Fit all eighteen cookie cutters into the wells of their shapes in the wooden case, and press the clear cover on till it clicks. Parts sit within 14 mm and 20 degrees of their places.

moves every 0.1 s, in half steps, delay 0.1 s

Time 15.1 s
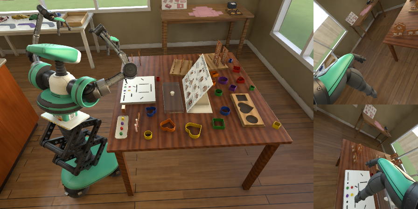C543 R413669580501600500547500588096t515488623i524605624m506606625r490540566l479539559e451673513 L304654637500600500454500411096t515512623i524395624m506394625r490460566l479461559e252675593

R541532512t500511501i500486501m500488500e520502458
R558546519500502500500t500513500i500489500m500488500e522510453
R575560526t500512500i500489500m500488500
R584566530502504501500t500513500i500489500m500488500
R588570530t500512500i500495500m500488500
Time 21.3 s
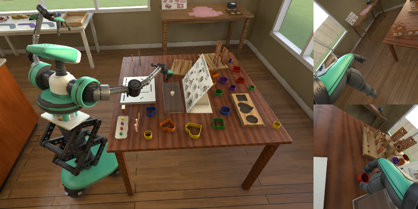C543 R515752597500600501557500582027t515525624i524567626m506567625r490540561l479539556e454703507 L304654637500600500454500411096t515512623i524395624m506394625r490460566l479461559e252675593

R500478500
R500462500r500500497l500500498
R497446496500498500500
R493432487500496500500e512470481
R484424474500494500500r499501498l500501499
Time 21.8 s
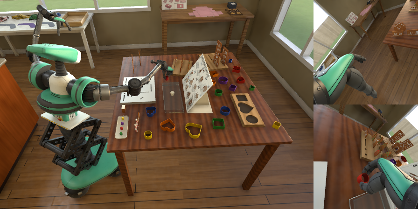C543 R515744597500600501557500582027t515525624i524567626m506567625r490540558l479539553e455701506 L304654637500600500454500411096t515512623i524395624m506394625r490460566l479461559e252675593

R472426458500492500500
R460436438499490502500
R446446418499486502500r500502499l500501499
R436460403499484502500
R430474396499484502500
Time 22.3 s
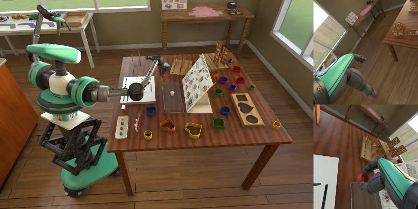C543 R506726584501600501550499587027t515525624i524567626m506567625r490541557l478540552e460695487 L304654637500600500454500411096t515512623i524395624m506394625r490460566l479461559e252675593

R430486393499482502500
R430494393498482504500
R429496395496484503500
R430496396499484502500
R434496402499486502500e446466397
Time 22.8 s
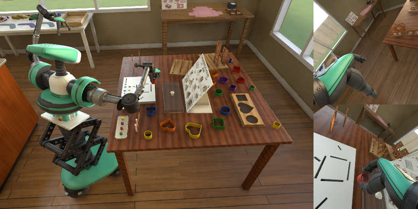C543 R484722553501600500535499594027t515525624i524567626m506567625r490543556l478541551e455689453 L304654637500600500454500411096t515512623i524395624m506394625r490460566l479461559e252675593

R442498413498490504500e445476415
R456498434498492504500e454486437
R470500453e466494457
R483500473e479496475
R494498490499498502500
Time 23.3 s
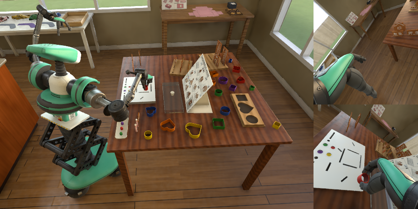C543 R472722534501600500528500596027t515525624i524567626m506567625r490543556l478541551e442683432 L303654637500600500454500411096t515512623i524395624m506394625r490460566l479461559e252675593

hold
hold
hold
hold
hold
B495499502
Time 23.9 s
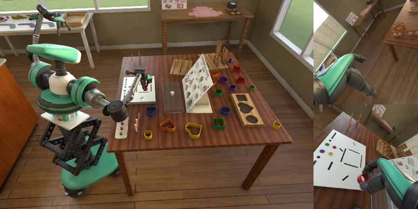C543 R471722534500600500527500596027t515525624i524567626m506567625r490543556l478541551e441683431 L304654637500600500454500411096t515512623i524395624m506394625r490460566l479461559e252675593

B486496506
B475493510
B465490514
B457487517
R498498495 B450485520
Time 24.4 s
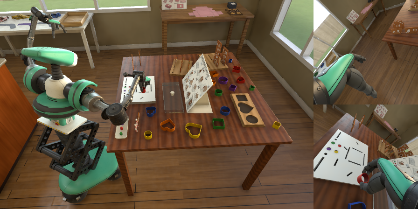C543 R467722526500600500524501597027t515525624i524567626m506567625r490543556l478541551e440683424 L296654623500600500457500410096t515512623i524395624m506394625r490460566l479461559e247675580

B444484523
B440482525
B438481526
B436481526
B437481525
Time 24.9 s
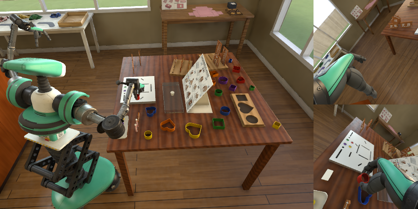C543 R458722508500600500516500599027t515525624i524567626m506567625r490543556l478541551e440683402 L280654591500600500465500406096t515512623i524395624m506394625r490460566l479461559e233675541

B440482525
B444484523
B450486520
B458487517
B466490514
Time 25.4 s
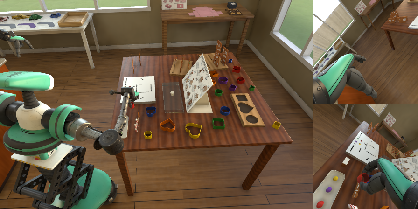C543 R450721485500600500506500600027t515525624i524567626m506567625r490543556l478541551e442683380 L264654550500600500474500404096t515512623i524395624m506394625r490460566l479461559e223675500

B475493510
B486496506
B494498503
B495496503
B490490506
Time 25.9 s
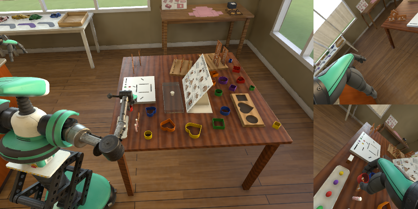C543 R448722479500600500504500600027t515525624i524567626m506567625r490543556l478541551e443683372 L261654539500600500476500403096t515512623i524395624m506394625r490460566l479461559e221675484

B483483509
B477478512
B473473515
B469470518
B466467520
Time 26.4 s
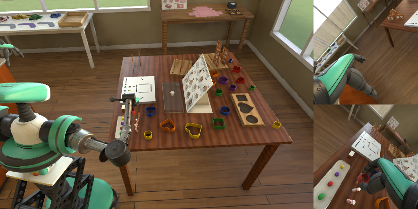C543 R452721472500600500500500600027t515525624i524567626m506567625r490543556l478541551e451683365 L263654524500600500480500402096t515512623i524395624m506394625r490460566l479461559e225675468

B464464521
B463463521
B463464521
B464466520
B467468519
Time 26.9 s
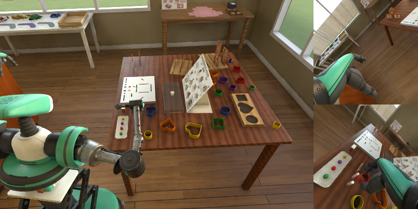C543 R462722457500600500491500600027t515525624i524567626m506567625r490543556l478541551e468683351 L269654493500600500489500401096t515512623i524395624m506394625r490460566l479461559e234675437

B471471517
B475476514
B480482511
B487487508
B494493504
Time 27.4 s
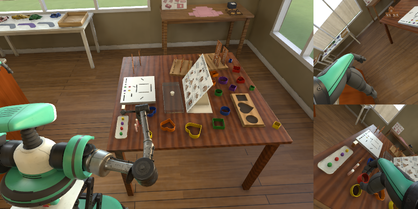C543 R469722448500600500486500599027t515525624i524567626m506567625r490543556l478541551e481683342 L273654473500600500494500400096t515512623i524395624m506394625r490460566l479461559e243675414

B497496502
B497493503
B494485507
B491476510
B489469513
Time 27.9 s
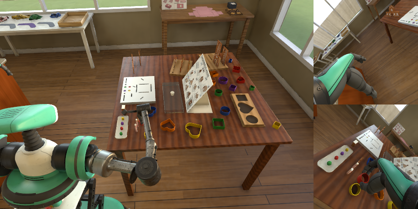C543 R471721448500600499484501599027t515525624i524567626m506567625r490543556l478541551e487683341 L275655470500600499496499400096t515512623i524395624m506394625r490460566l479461559e247675409

B487464515
B485459518
B484455520
B483453521
B482453520
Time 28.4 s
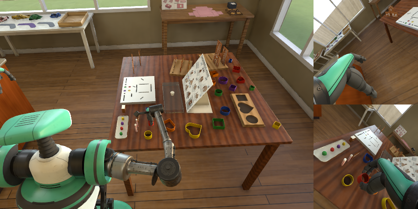C543 R486722446500600500477500597027t515525624i524567626m506567625r490543556l478541551e507683341 L290654455500600500503500400096t515512623i524395624m506394625r490460566l479461559e264675393

B483453520
B484455520
B485458519
B486463516
B488469513
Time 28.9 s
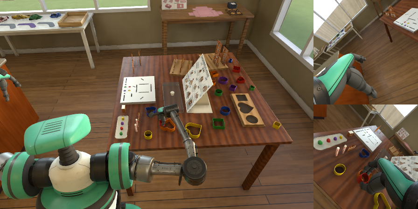C543 R503722445500600500470500595027t515525624i524567626m506567625r490543556l478541551e532683342 L307654439500600500510500401096t515512623i524395624m506394625r490460566l479461559e285675376

B491476510
B494484507
B497492504
B499497502
B499497501
